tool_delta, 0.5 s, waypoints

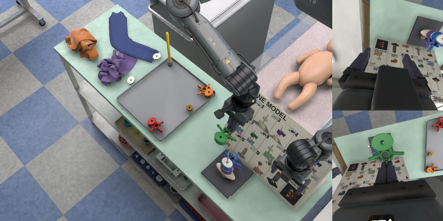R 152 1221 661, -13 99 -12, -68 0 74, 6. L 323 1268 478, 0 100 0, -68 0 73, 94. Base. Camera 1504, -6 85 52, 100 7 0

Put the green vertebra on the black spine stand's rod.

R498458505499499500494 L500500500 B500500500
